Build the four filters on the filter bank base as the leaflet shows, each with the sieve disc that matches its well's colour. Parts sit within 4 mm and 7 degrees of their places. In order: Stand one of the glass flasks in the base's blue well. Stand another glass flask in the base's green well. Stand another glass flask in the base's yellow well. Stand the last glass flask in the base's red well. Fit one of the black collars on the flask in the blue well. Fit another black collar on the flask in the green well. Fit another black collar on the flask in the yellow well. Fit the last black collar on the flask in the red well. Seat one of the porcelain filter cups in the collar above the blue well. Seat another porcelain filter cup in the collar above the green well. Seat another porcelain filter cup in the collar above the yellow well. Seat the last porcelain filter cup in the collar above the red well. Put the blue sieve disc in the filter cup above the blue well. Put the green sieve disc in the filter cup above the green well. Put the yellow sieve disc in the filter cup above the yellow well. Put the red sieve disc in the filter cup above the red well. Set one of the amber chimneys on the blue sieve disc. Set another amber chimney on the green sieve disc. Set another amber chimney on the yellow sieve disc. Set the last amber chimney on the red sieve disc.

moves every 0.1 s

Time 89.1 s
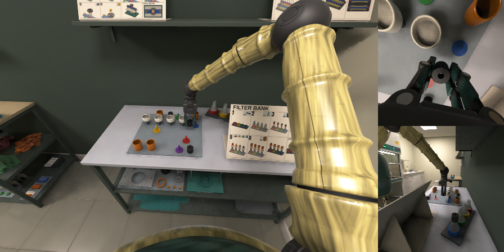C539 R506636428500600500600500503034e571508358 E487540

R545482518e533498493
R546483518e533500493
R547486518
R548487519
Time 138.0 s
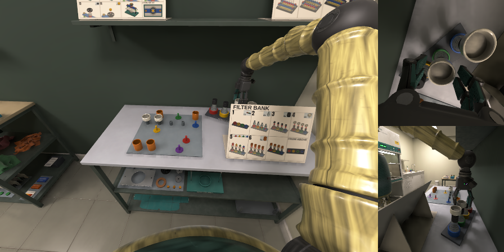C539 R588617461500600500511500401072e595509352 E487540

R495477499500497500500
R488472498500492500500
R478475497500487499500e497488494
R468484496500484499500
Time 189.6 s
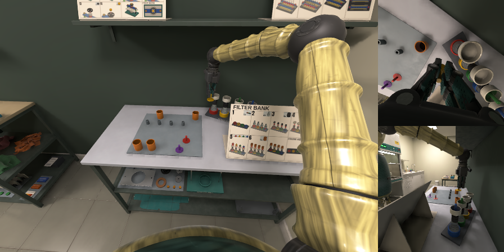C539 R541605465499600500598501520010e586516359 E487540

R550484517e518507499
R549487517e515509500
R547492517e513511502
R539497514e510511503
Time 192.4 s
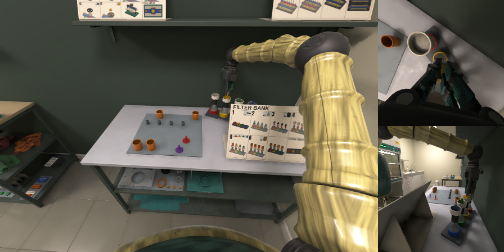C539 R568608475500600500598500520010e596524360 E487540

R499505500
R500505500
R500505500
R499505499
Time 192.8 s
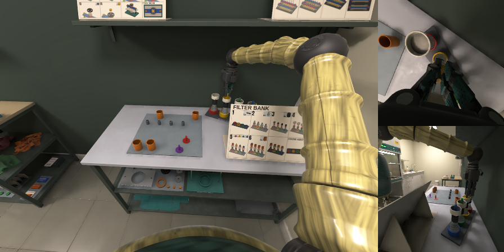C539 R568610475500600500598500520010e596525361 E487540

R499505499
R499505499
R500505500
R500505500
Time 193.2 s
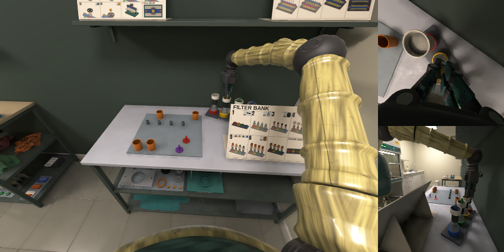C539 R568613475500600500598500520010e596526361 E487540

hold
R499499499
hold
hold
hold
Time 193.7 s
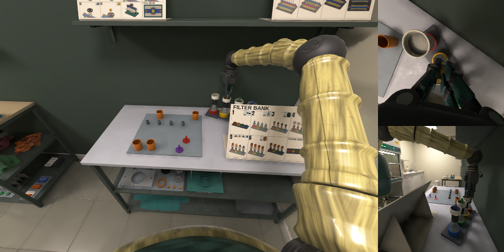C539 R568613475500600500598500520010e596526361 E487540

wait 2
R499499500500500500519
R499497500
R500490499
R499483498
R495477495500501499500
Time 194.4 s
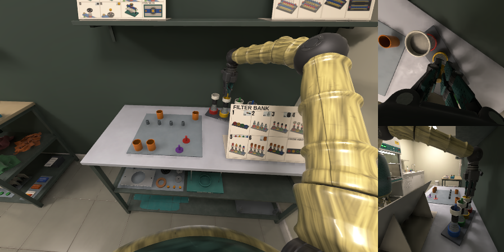C539 R568609475499600500598501520011e596524360 E487540

R489475490
R477480479500502500500
R467490468500504500500e504475485
R463503464500504500500
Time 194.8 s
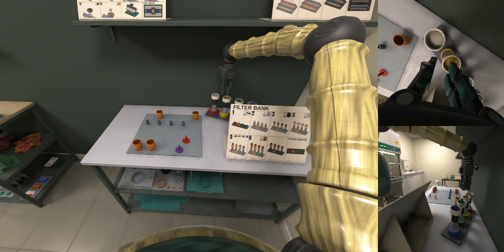C539 R559602466500600500599500517030e596515355 E487540

R462515465500504500500
R462521465499504500500
R462521465499504501500e494487495
R462520464499505501500e493489496
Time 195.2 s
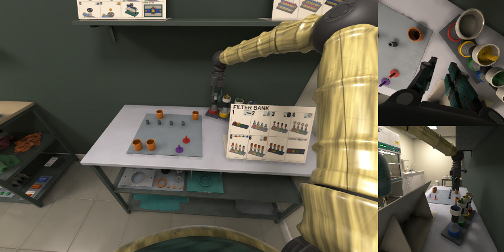C539 R543610451500600500599500511030e594507352 E487540

R462520463500505501500e490489496
R462521464500504500500e486490497
R462521464499504500500e483490499
R462520464499504500500e481490500
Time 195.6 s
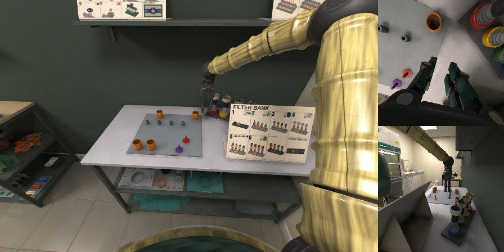C539 R527619435501600500600499504030e588502350 E487540

R463520465500504501500
R463520465500504501500
R463520465500504500500
R464521467499504500500e473495501
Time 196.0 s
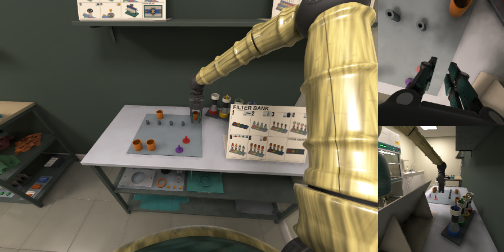C539 R511628420500600501600500498030e576498350 E487540

R468521470499503500500e476499503
R475520476500502501500
R482516483500501501500
R489513489
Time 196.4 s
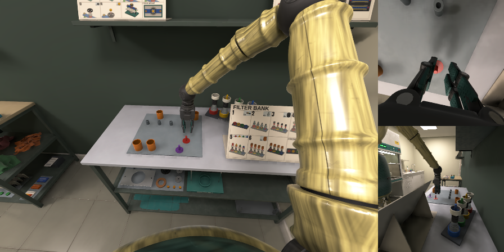C539 R500636410500600500600500494030e567497351 E487540

R495509495
R498505498
hold
hold
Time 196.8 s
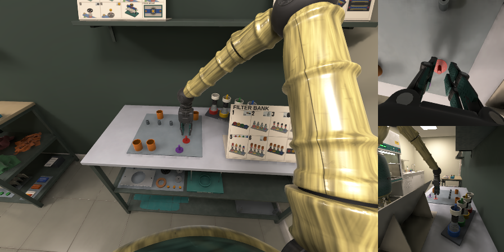C539 R498639408500600500600500494030e565498352 E487540

hold
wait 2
R500500500
R501500500
hold
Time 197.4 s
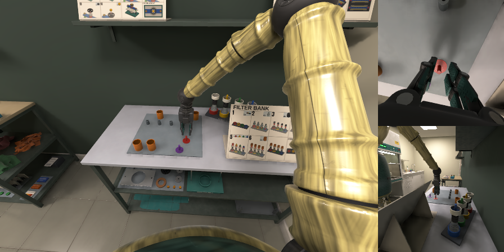C539 R499639408500600500600500494030e565498352 E487540

R500500500
hold
hold
R500507500
R500514500
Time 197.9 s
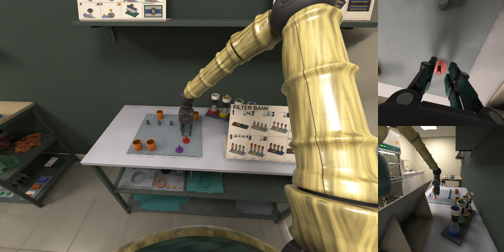C539 R499641409500600500600500494030e564499353 E487540

R500518500
R500517500e497510507
R500513500
R500508500
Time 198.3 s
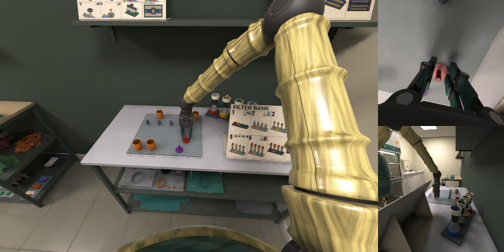C539 R499648408500600500600500494030e563503355 E487540

R500503500
hold
hold
R500499500500500500470
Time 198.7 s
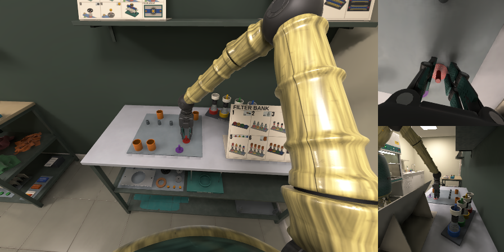C539 R499648408500600500600500494030e562503356 E487540

hold
hold
hold
hold
hold
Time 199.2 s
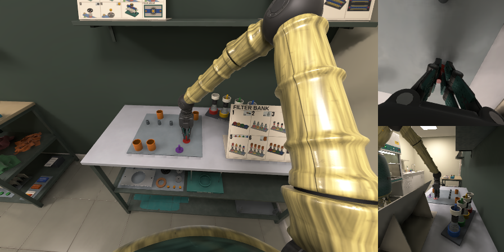C539 R499648409500600500600500494010e562503356 E487540

R500496500
R500488500
R505478507
R513471518
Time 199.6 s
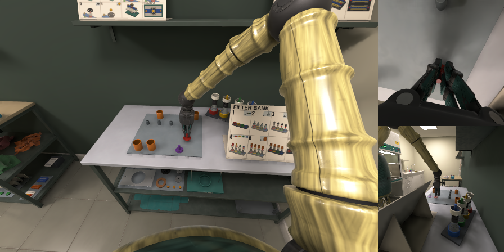C539 R500641411500600500600500494010e565501354 E487540

R519469529e526498496
R523471535e526503499
R525474537e522505500
R526474538e519506500
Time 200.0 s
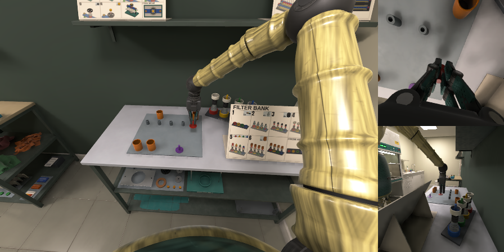C539 R510629426499600499600500494010e575501353 E487540

R527475539e516507501
R527475540e514508503
R527476539e511509504
R526475539e508509504
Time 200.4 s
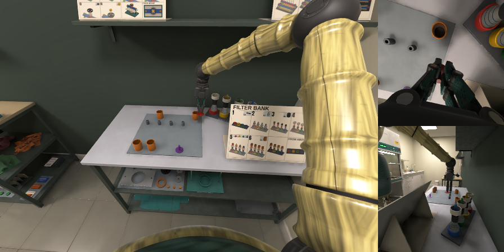C539 R522618443500600499600500494010e582505354 E487540

R525475538e505511506
R526475539e503511506
R527476539e501513508
R526476539e498514509
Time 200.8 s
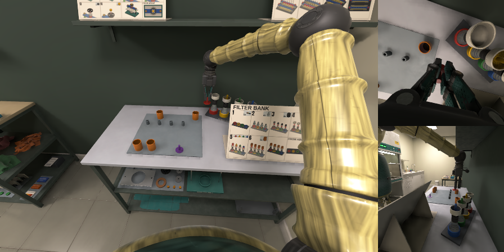C539 R534607460499600499600500494010e583511357 E487540

R526477539e495517511
R526479539e492520513
R526485539e489525515
R525495538
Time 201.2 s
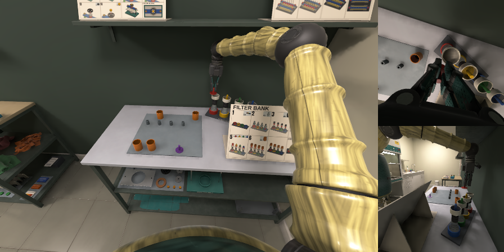C539 R546599477499600499600501494010e580520363 E487540

R520504531
R513509521
R506509511
R501508503
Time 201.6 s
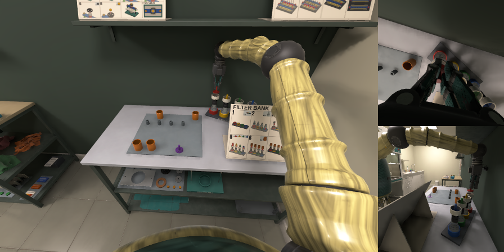C539 R551603485500600499600500494010e575531368 E487540

R499506500
R500505499
R500503499
hold
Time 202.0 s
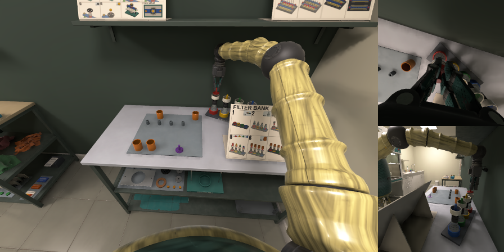C539 R551605485500600500600500494010e576531368 E487540

R499500500
hold
hold
hold
hold
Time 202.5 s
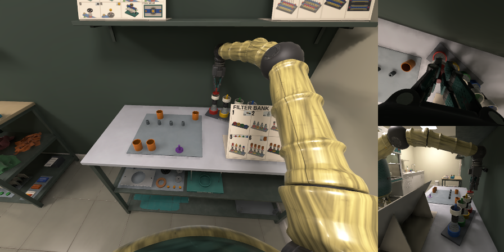C539 R551605485500600500600500494010e576531369 E487540

R499499499
R499500499
R499502499
R499504499
R498505499
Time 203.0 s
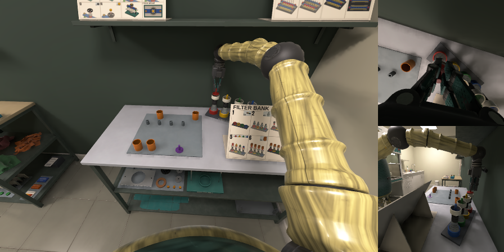C539 R551606485500600500600500494010e576531369 E487540

R499505499
R499505499
R500505500
R500505500
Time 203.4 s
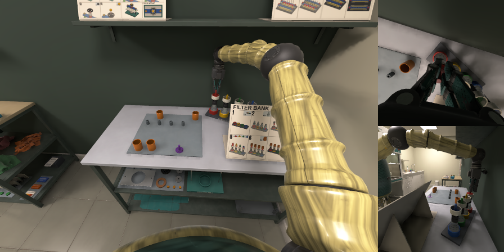C539 R551609485500600500600500494010e576532369 E487540

R499505500
R499505499
R499505499
R500504500
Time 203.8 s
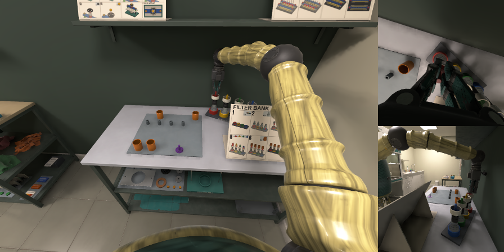C539 R550612485500600500600500494010e576533369 E487540

R500505500
R500505500
R499504499
R499502499
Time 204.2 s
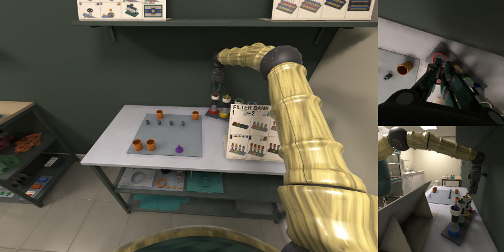C539 R551613485500600500600500494010e576534370 E487540

hold
hold
R500501500500500500540
R499499500500500500540
R499493499500500500540
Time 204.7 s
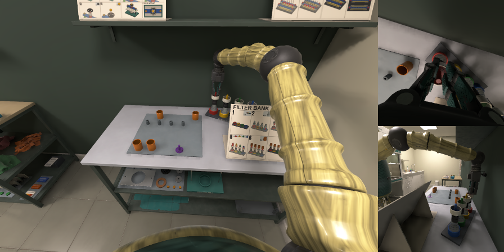C539 R551613485500600500600500494029e576534370 E487540

R497486498500500500535
R491476494
R483472490e501482492
R474479484
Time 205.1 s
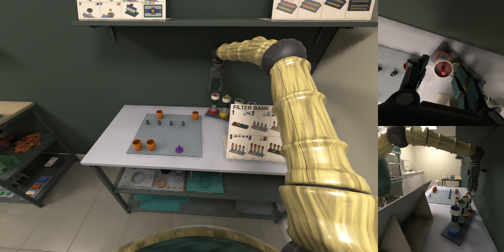C539 R547605483500600500600500494063e576528368 E487540

R468490480
R466502480
R468510481
R470523482
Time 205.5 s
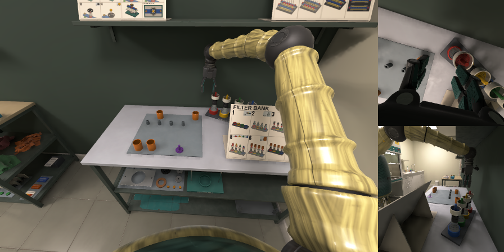C539 R533605475500600500600500494063e574521365 E487540

R471534483
R473541484e495507503
R475541485e495509504
R479538487e493509505
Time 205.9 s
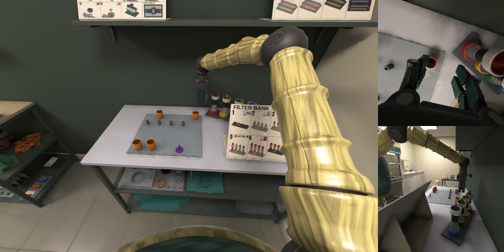C539 R522621468500600500600500494063e571522366 E487540

R481534488e492509505
R485529491e493509504
R489523493e495508504
R493515496
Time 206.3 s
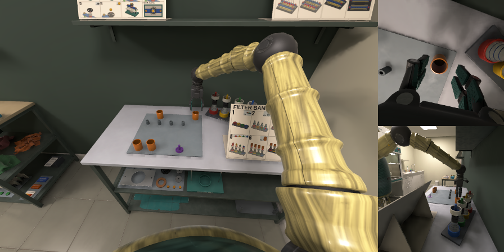C539 R515634464500600500600500494063e567526368 E487540

R497509498
R499505499
hold
hold
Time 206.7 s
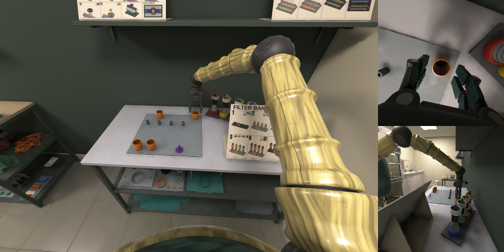C539 R514637463500600500600500494063e567527368 E487540

hold
hold
R500508499
R501518499
R501524500
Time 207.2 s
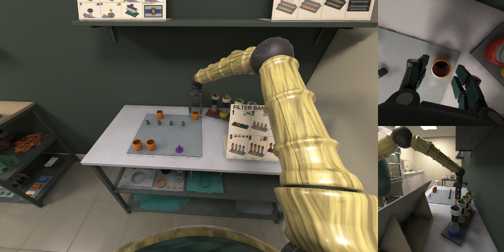C539 R514640463500600500600500494063e567529369 E487540

R501523501
R500517500
R499510499
hold
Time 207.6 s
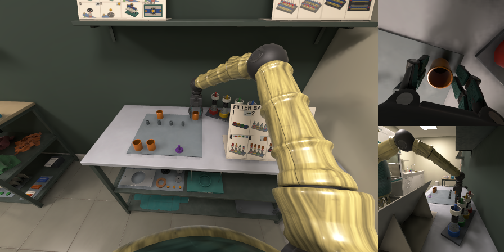C539 R515648463500600500600500494064e565533371 E487540

R500501499
hold
hold
R499499500500500500475
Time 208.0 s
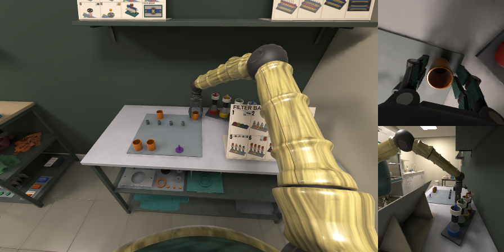C539 R515648463500600500600500494063e565533371 E487540

hold
hold
hold
R500499500
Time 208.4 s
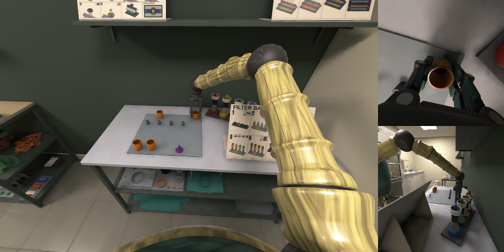C539 R515648463500600500600500494045e565533371 E487540

R501492500
R504482499e508490495
R516470497e518482491
R529463495e526476487
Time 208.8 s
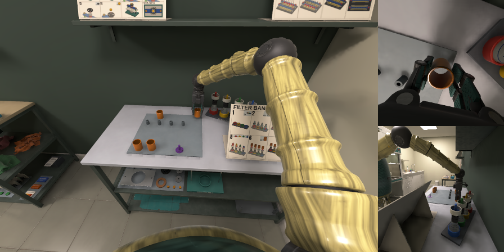C539 R520639463500600500600500494045e569529369 E487540

R537461494e531475485
R540461495e531476483
R541462495e531479483
R541462494e531480482
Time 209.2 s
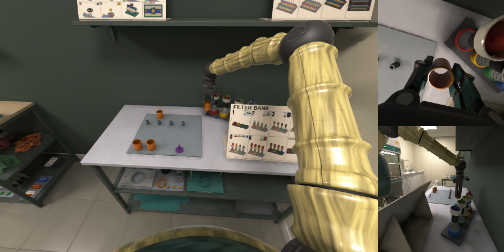C539 R537623460500600500600501494045e583518361 E487540

R542462494e530481481
R542463494e528483481
R543465494e529486481
R544468494e529488481
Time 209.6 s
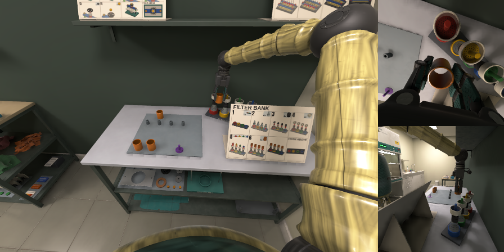C539 R555607458500600500600500494045e596511353 E487540

R548473494e530491482
R551479494e530494482
R552484493e530498483
R553487493
